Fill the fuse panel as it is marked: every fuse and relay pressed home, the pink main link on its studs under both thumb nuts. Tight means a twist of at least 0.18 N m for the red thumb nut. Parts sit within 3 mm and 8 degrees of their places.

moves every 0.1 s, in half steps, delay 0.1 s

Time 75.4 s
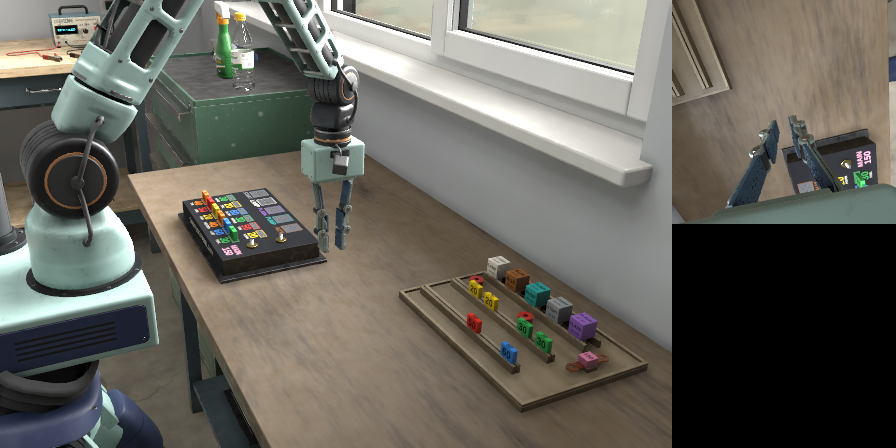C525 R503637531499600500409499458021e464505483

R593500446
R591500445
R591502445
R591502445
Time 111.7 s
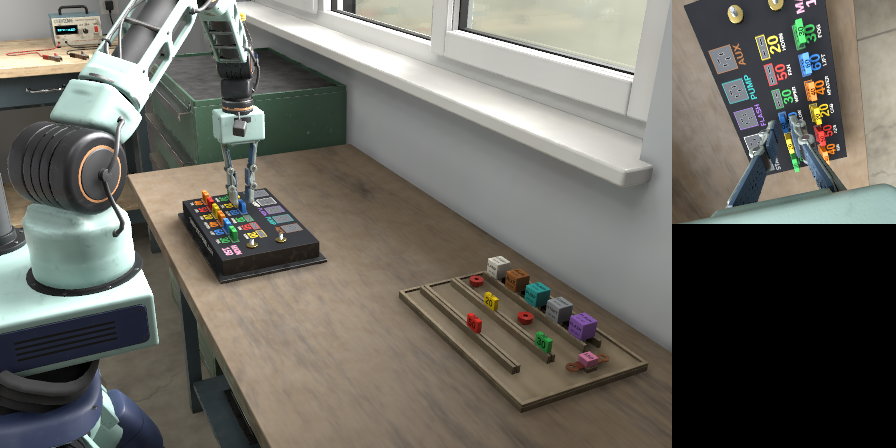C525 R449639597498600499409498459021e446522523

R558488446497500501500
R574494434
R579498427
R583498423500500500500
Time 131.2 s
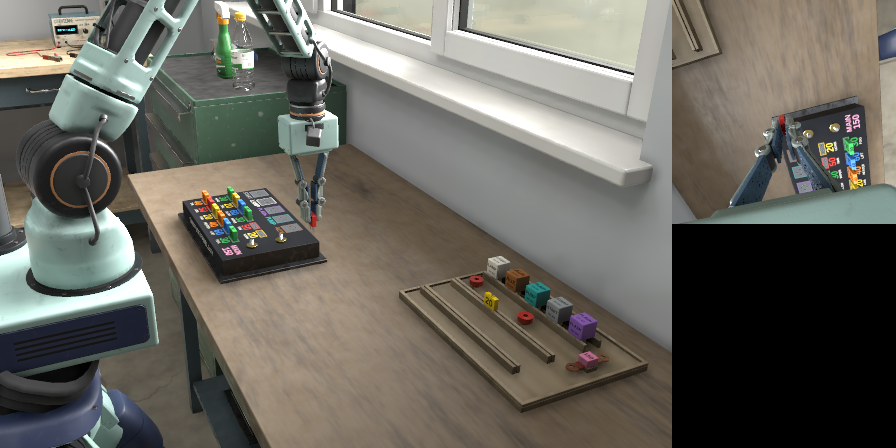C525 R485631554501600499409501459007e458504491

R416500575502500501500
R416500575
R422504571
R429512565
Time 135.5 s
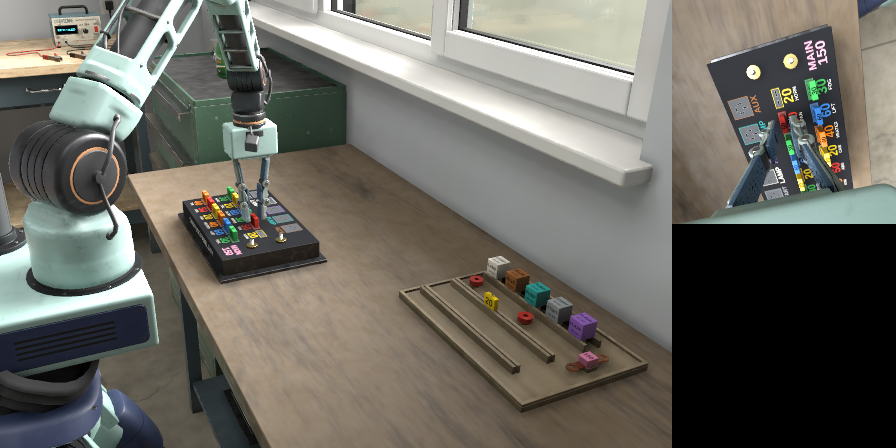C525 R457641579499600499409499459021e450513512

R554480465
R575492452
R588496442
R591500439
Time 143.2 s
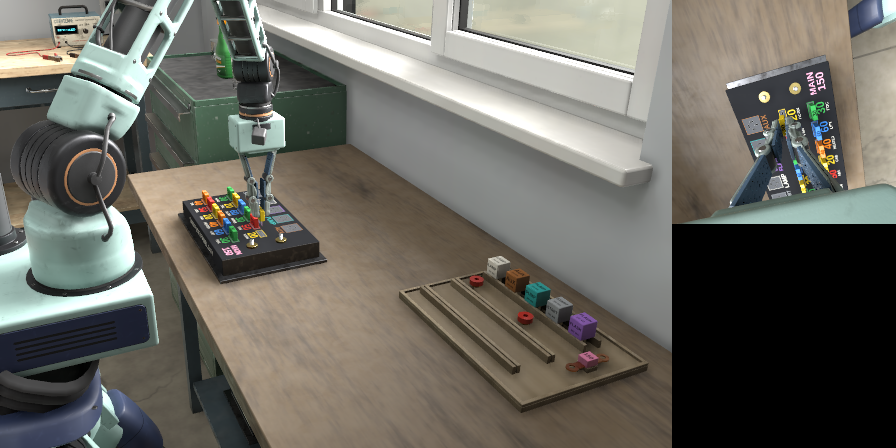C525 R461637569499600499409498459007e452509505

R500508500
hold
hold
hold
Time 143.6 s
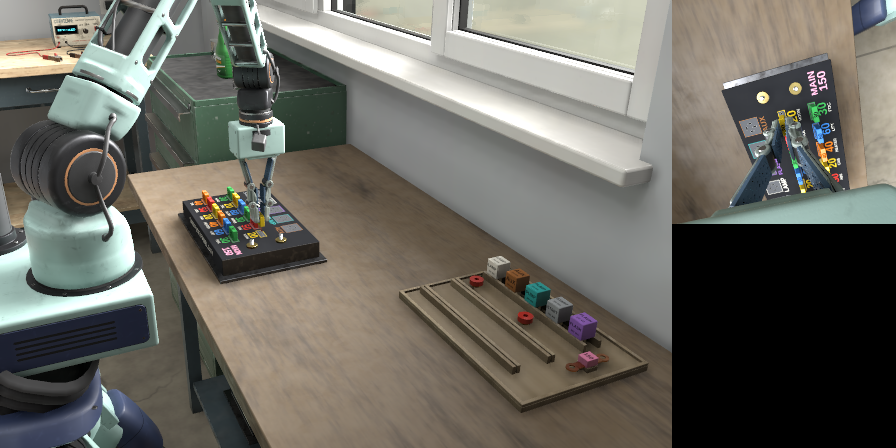C525 R461639569499600499409498459007e452509506

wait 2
R502504501
R502510501
R502512501
R499512502
R499510502
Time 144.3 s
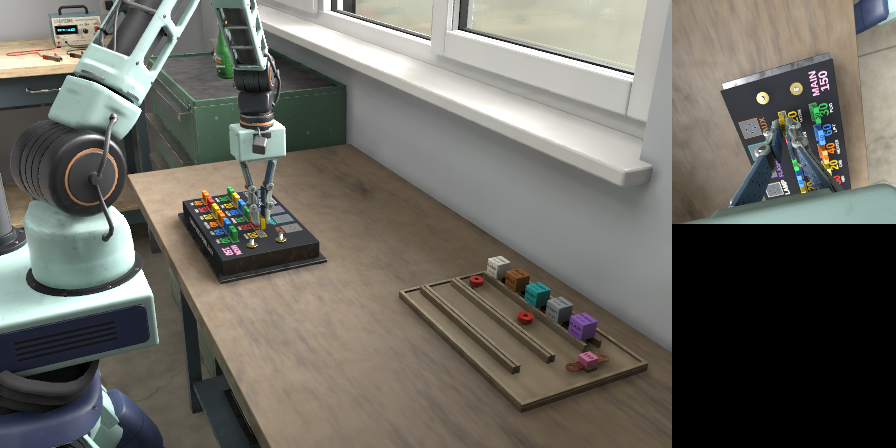C525 R462641570499600499409498459007e453510507

R500510500
hold
R500506500
hold
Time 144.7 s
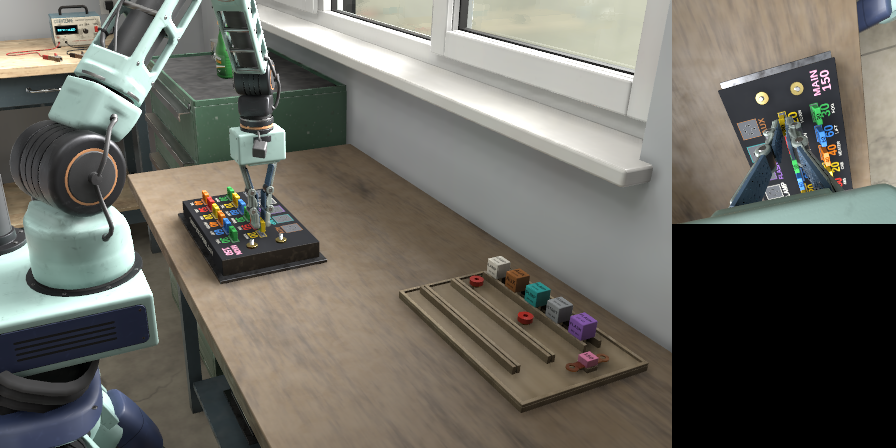C525 R461642570499600499409498459007e453511508

hold
R500516500
R500526500
R500528500
R500526500
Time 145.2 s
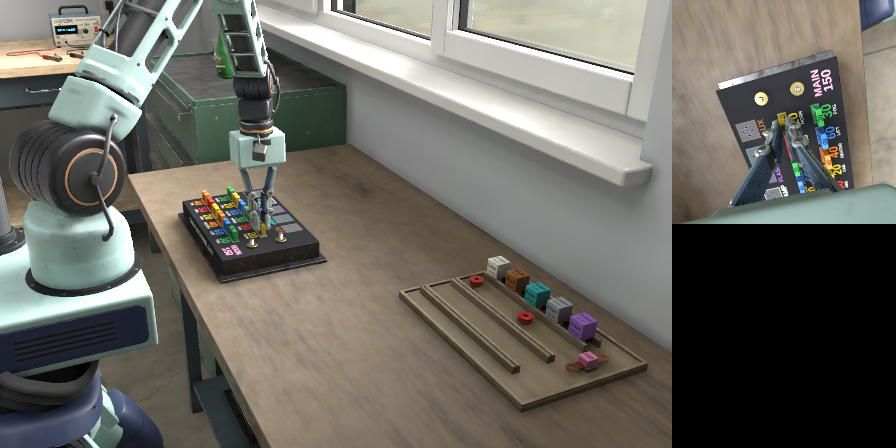C525 R461644570499600499409499459007e453512509

hold
R500516500
R500508500
R500498500
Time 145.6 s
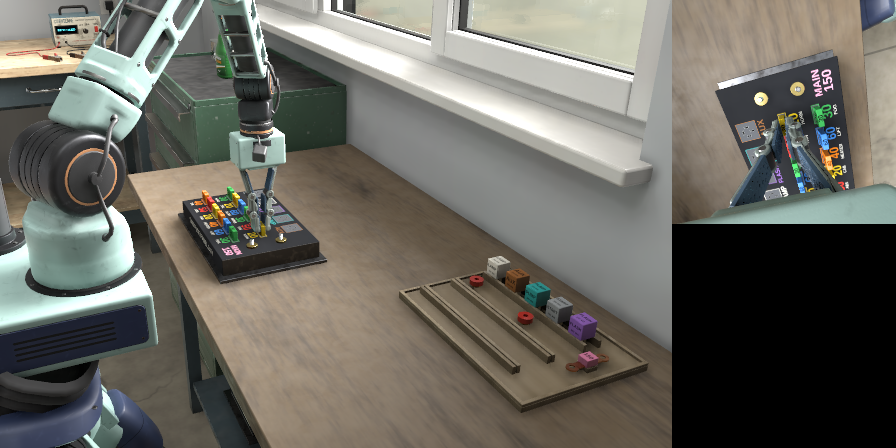C525 R461644570499600499409498459007e453512509

R500496500
hold
hold
R500498500500500500513
hold
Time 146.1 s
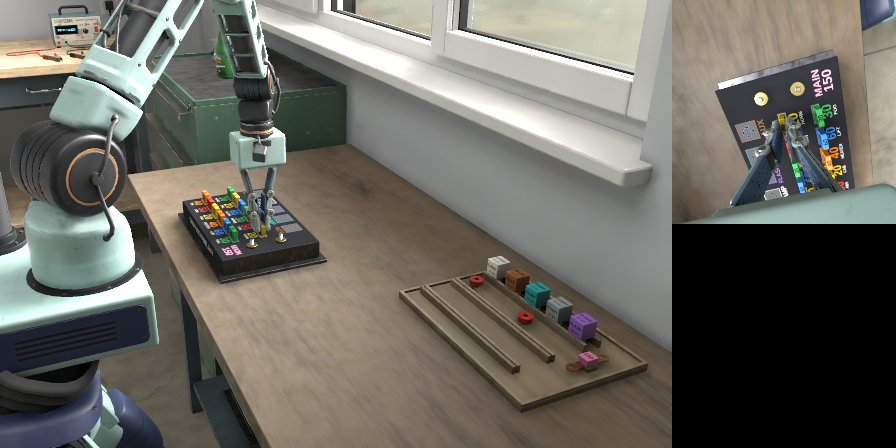C525 R461644570499600499409498459007e453512509

R500496500
R501492498
R501478498
R503466497
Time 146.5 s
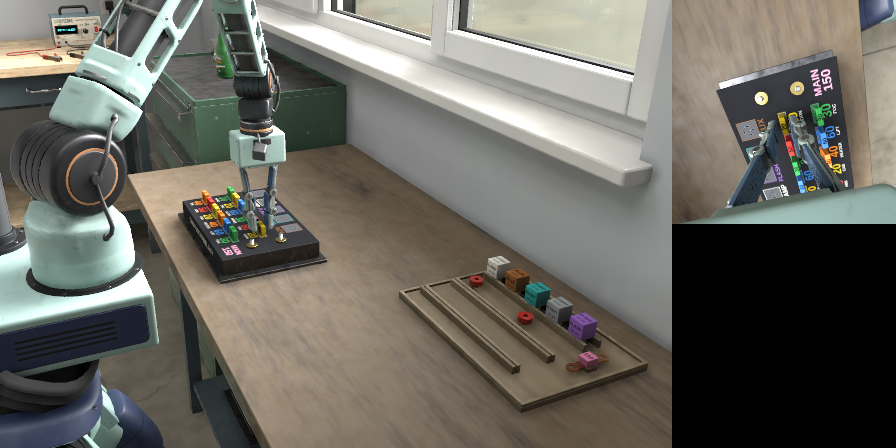C525 R462643570499600499409498459021e453511508

R529468493
R559478484
R587490474
R600496471501500498522
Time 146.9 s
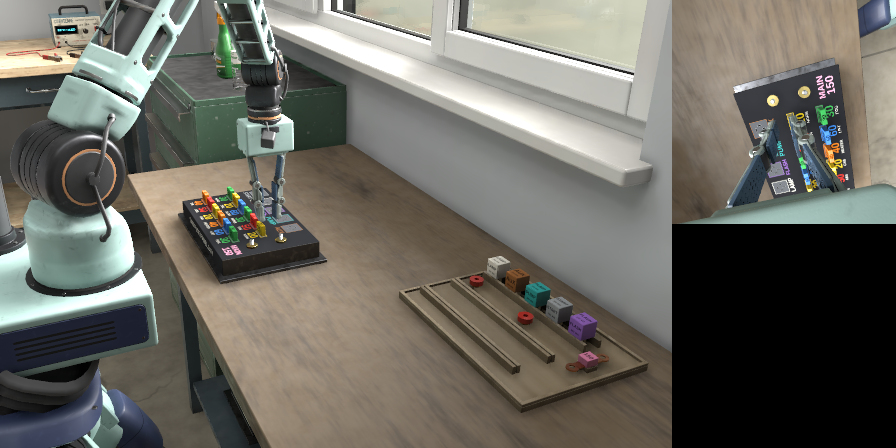C525 R470637567499600499409499459021e456509503

R605500469
R605500469501500498500
R607500468502500496500
R605500469
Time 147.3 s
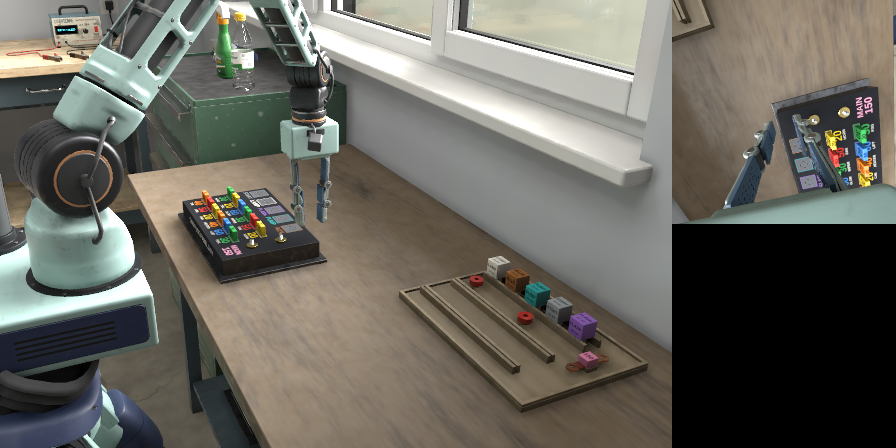C525 R490636561500600500409500459039e463511499

R606500471
R608500470502500496500
R607500470
R605500469502500496500
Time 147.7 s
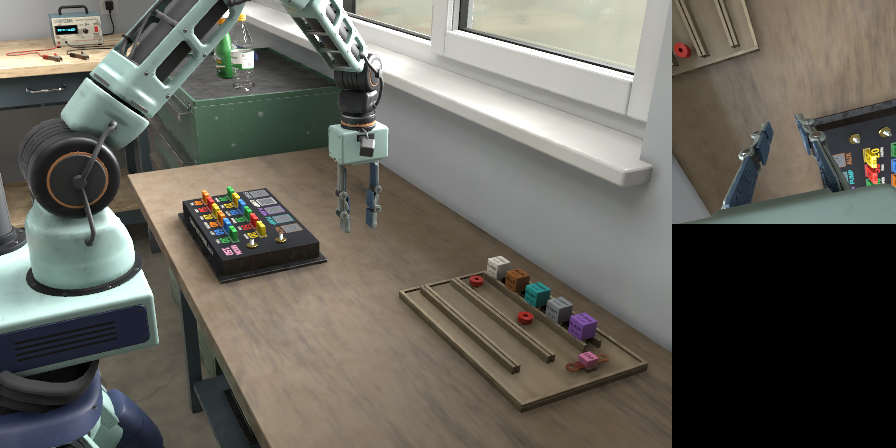C525 R516636554502600501409502458043e475518493

R605502469
R607500470500500496500
R608500470
R606500471502500496500
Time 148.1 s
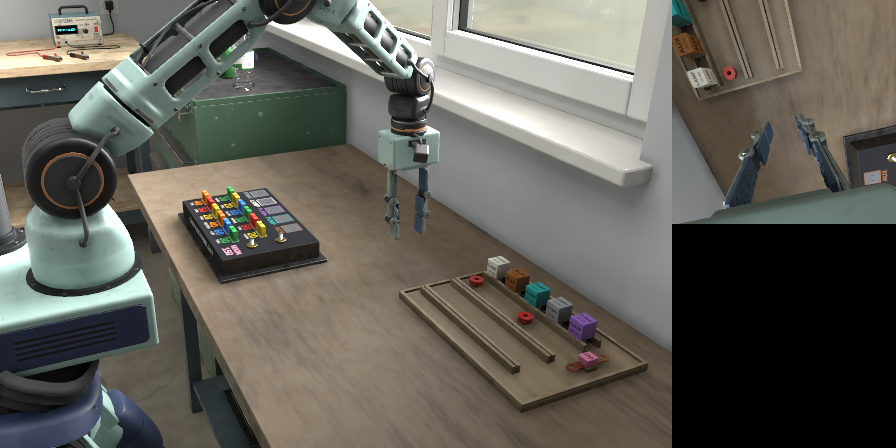C525 R536636548503600501409503458043e482524491

R607500470
R604500471502500494500
R599504473
R591506476
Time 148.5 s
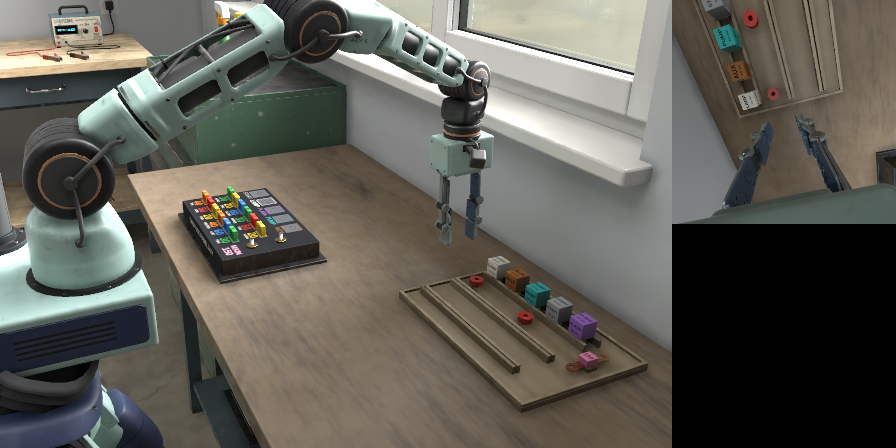C525 R559636541505600502409505458043e491537489

R569512482502500496500
R545516491502500494500
R523514497
R509512499
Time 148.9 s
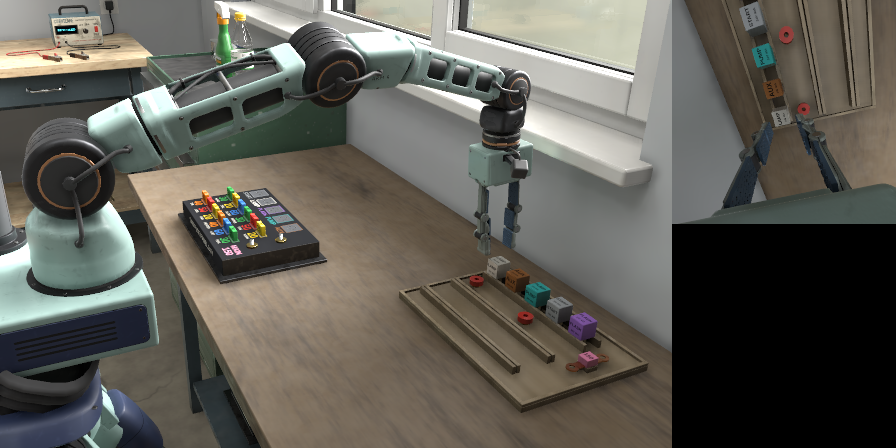C525 R574639537506600503409507458043e496551490

hold
R499502502
hold
hold
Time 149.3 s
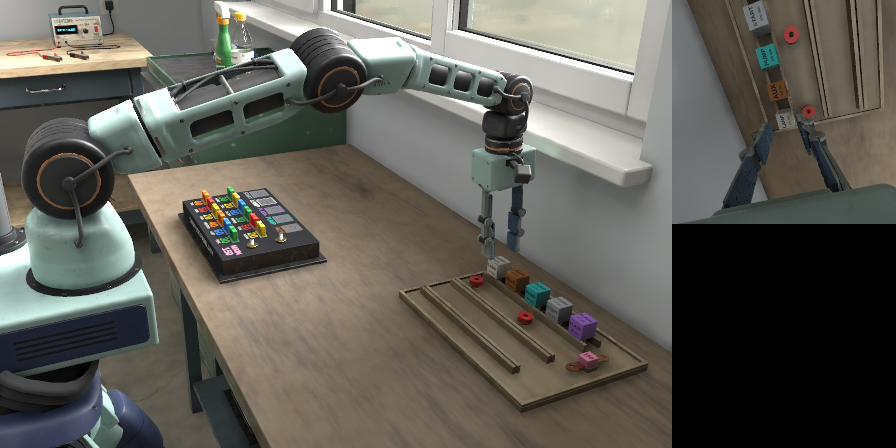C525 R576640537507600504409508459043e497553490

R498506499
R498516499
R500526500
R500530500
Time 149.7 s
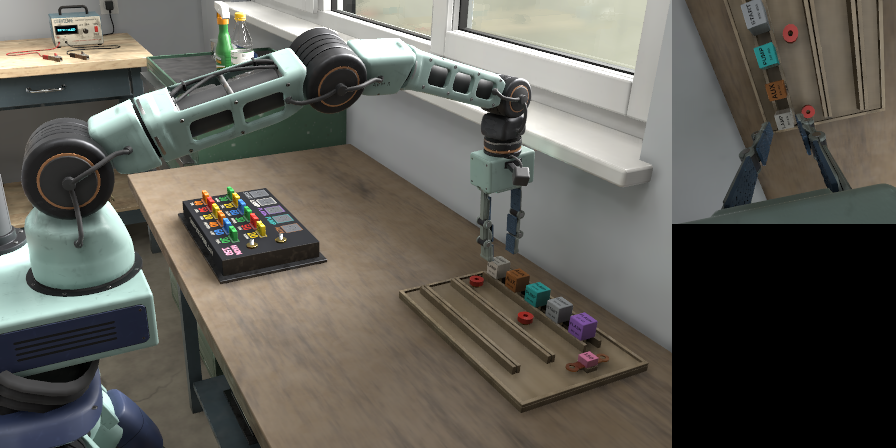C525 R575642537507600504409508459043e497553490

R500526500
R500520500
R500512500
R500506500
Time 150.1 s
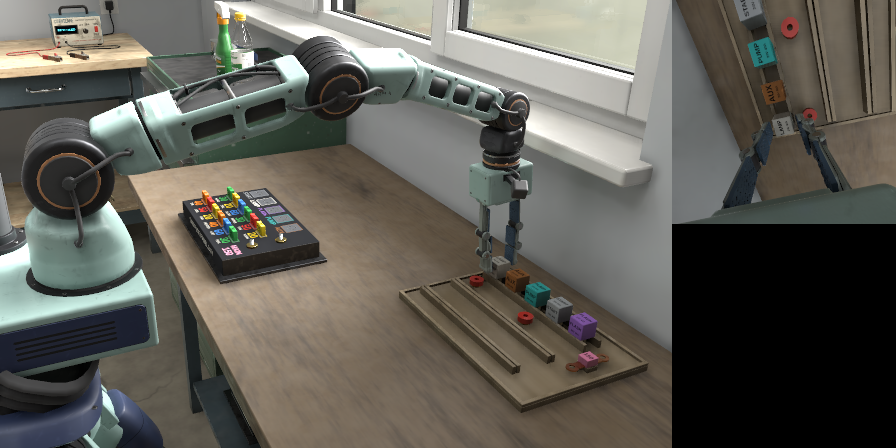C525 R575648537507600504409508459043e497556490

R500502500
hold
R500500500500500500460
R500500500500500500460
R500500500500500500460
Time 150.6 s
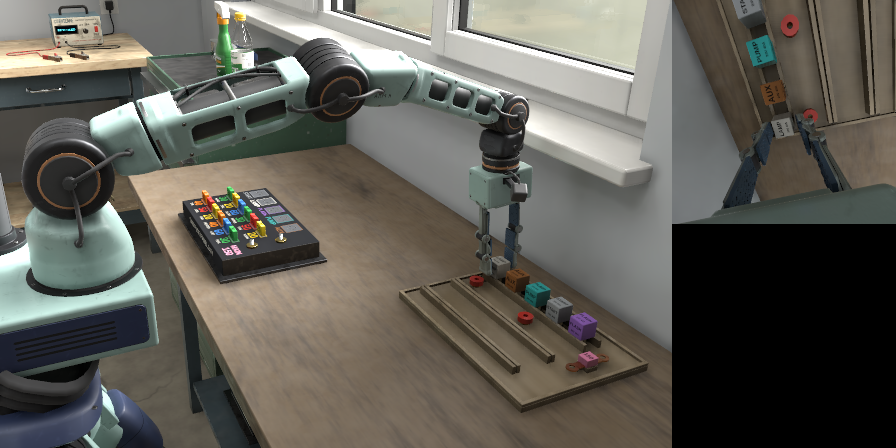C525 R575649537507600504409508459043e497556490

R500500500500500500464
hold
hold
hold
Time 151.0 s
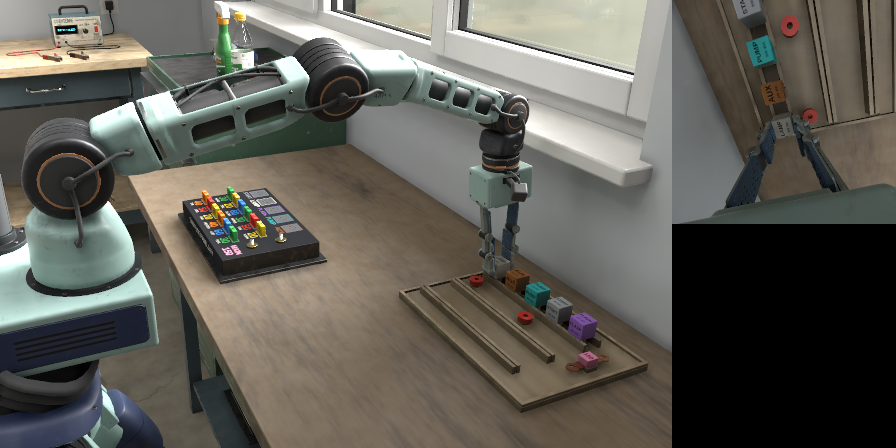C525 R575648537507600504409508459029e497556490

hold
hold
hold
R500492500
R500480500
